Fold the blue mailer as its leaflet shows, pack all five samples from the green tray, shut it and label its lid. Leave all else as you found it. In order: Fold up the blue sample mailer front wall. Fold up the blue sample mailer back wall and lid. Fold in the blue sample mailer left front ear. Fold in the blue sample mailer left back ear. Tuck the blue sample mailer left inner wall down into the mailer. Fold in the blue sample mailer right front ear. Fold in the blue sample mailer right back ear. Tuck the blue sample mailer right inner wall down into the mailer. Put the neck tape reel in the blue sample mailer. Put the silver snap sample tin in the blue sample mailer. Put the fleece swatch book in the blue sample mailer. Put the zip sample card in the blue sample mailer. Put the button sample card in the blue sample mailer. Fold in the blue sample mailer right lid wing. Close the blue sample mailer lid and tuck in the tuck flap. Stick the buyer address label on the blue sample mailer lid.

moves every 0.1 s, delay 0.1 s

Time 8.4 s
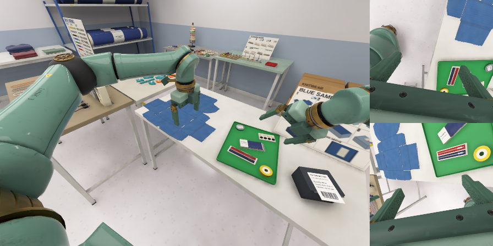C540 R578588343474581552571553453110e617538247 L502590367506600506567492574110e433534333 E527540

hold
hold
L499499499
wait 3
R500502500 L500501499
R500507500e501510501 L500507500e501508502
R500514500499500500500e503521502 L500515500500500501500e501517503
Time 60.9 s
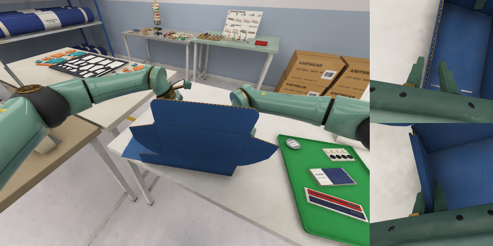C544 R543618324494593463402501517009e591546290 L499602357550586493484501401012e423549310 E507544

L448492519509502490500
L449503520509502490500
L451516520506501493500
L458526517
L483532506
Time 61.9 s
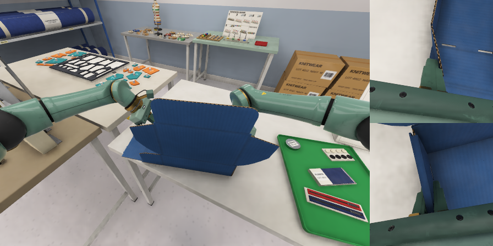C544 R543618324494593463402501517009e591546291 L473612358559581504483517403000e400556300 E507544

L525500468498498512500
L533499475498499514500
L538499488500499513500
L539499500502499510500
L538499513505499506500
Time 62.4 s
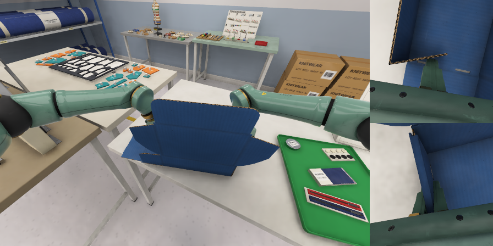C544 R543618324494593463402500518009e591547290 L490613346539592504483511402000e410549306 E507544

L532499521507499503500
L519499516
hold
L500499501
L498497498
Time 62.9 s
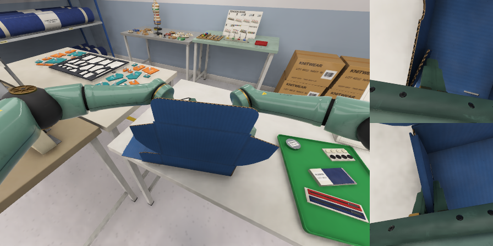C544 R543618324494593463402500518009e591547290 L499613352536593510484516403000e419549309 E507544

L492484484
L484470470
L475459468
L469460474498500498500
L460474478493498493500
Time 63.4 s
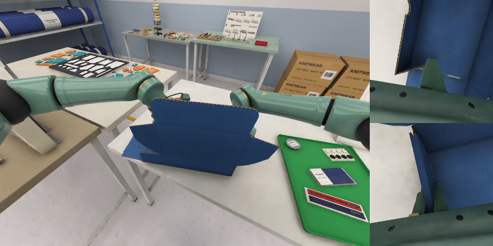C544 R543618324494593463402500518009e591547290 L492601342537592511484518403000e409542306 E507544

L451491478487496487500
L445502479485496484500
L445508479484496483500
L450516476486496484500
L456524471488496487500
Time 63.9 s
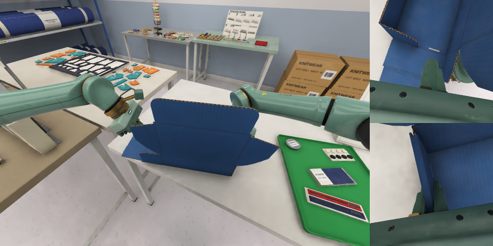C544 R543618324494593463402500518009e591547290 L464600330560580494493497400000e379548283 E507544

L466529465491497490500
L479530462493498493500
L504524469496499496500
L526516480496499499500
L532508501487494503500e518506528
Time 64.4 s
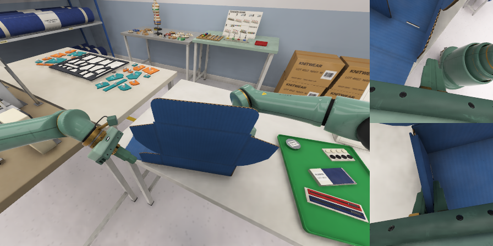C544 R543618324494593463402500518009e591547291 L457612315568572489496488401000e372552271 E507544

L526502520476488506500e528504540
L521498531469483511500
L521497531464481515500
L524497525464479521500
L527497518467479525500
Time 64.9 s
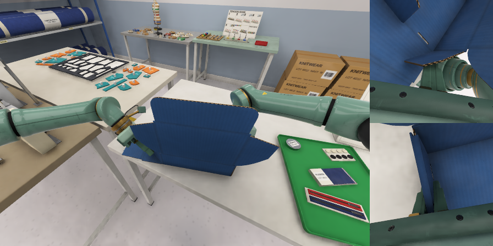C544 R543618324493593463402500519009e591547290 L470612326562572468525444421000e387554290 E507544

L530498509471480530500
L531499501475480533500
L532500493478480536500
L530500484482481536500
L526501474487482534500
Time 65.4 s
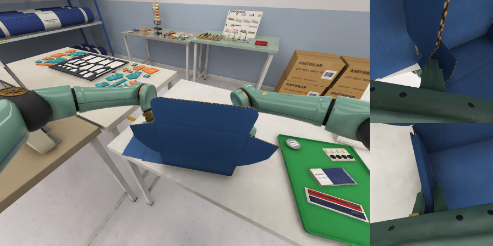C544 R543618324493593463402500518009e591546290 L486612327534579448580447471000e414549308 E507544

L520502468492484528500
L511501476496490517500e514492503
hold
hold
hold
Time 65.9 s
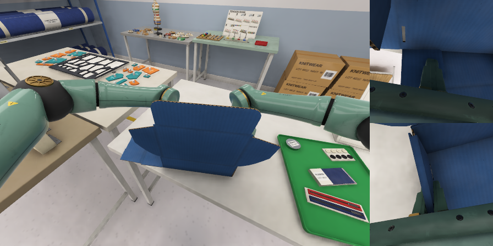C544 R543618324495593463401501516009e591546290 L493613318517581444596475492000e427544311 E507544

hold
L497484517
L494467534
L487456541
L478457536500500499500
L464465529501498497500
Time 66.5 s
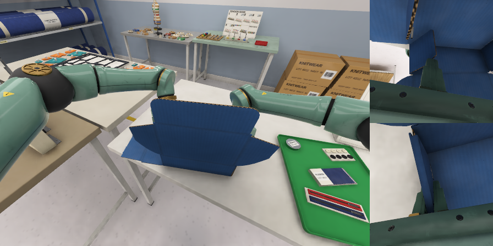C544 R543618324494593463402500518009e591546290 L489600330517581444596474492000e430538311 E507544

L453475522502496494500
L444486516504494491500
L440493512504493489500
L439496509504493488500
R500498500 L440497509504493489500
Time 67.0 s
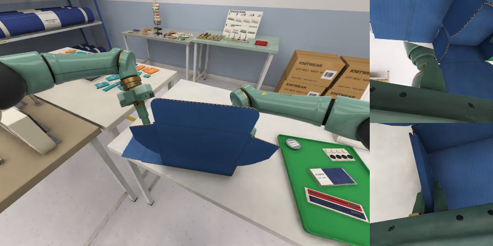C544 R543618324494593463402500518009e591546290 L463590340534580451592460499000e412533307 E507544

R500491500500500502500 L441499508505493489500
R501482499501500505500 L442504508505493489500
R501478499501500506500 L452522504505493489500
R502477499501500506500 L465537501504493489500
R501478500500500506500 L481530499502495493500
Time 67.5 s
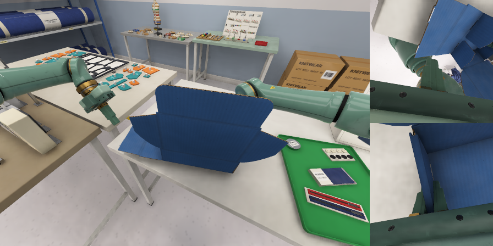C544 R543611324488593464402494517009e594544289 L435596344556575464581442506000e391538296 E507544

R502477499501500506500 L493512499
R502477499501500506500 L501500499501500500500
R502479498501500506500
R501487499
R500495500
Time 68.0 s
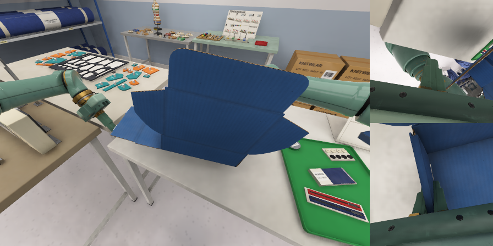C544 R544600324479592466403484517009e600539286 L432601344560573466579439508000e388543293 E507544

hold
R500499499500500501500
R500499499
L502500499
L514502497
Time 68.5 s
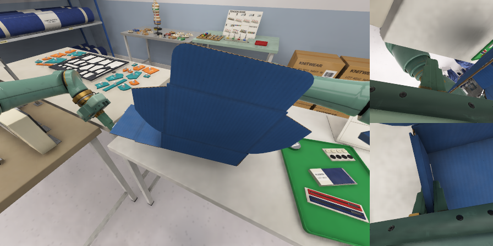C544 R544600324479592466403484517009e600539286 L432601344560573466579439508000e388543293 E507544

L528505495
L535506493e505501505
R500501499 L534507494
R499511500499500498500 L522507496500499499500
R498522500499500495500 L509506498500499498500
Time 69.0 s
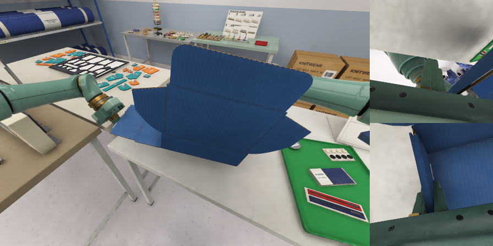C544 R544602324480592465403485517009e599540286 L446605342560573466579439508000e390544295 E507544

R497527500499500493500 L506496498
R498528500499500492500 L510484498500500499530
R499527499499500492500 L514476496500500501500
R499526499499500492500 L515475494500501502540
R499517499 L517477493501502506540
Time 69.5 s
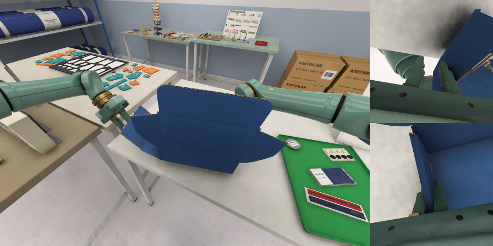C544 R543615324490592463402497518009e594545289 L451599340560572466578438508043e390543295 E507544

L521480492502503509540
L527484492502504511530
R501499499500500499500 L532487492502504512500
L541491493502505514500
L549495493503505516500
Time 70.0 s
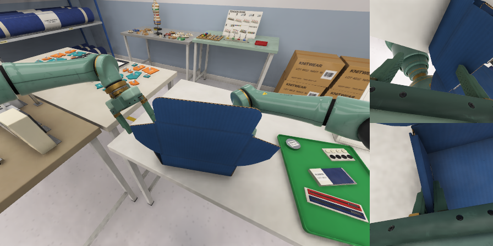C544 R543618324493593463402500517009e592546290 L465590337544583466589454502100e396535298 E507544

L549505493503506517500
L542515494503506517500e555489520
L529524497503506516500
L519530499503505514500
L507534500502504512500
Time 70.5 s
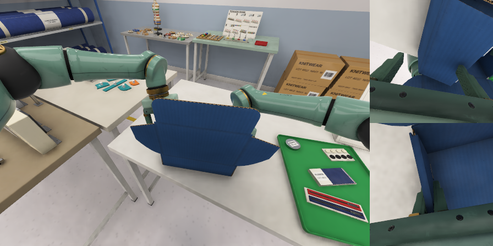C544 R543618324494593463402500518009e591546290 L485597335514593467598482490100e421529309 E507544

R498499500500500500500 L498534501502504511482
L490532499502503510500
L487529496501503508460
L489520495497502505463
L493510496494501503464
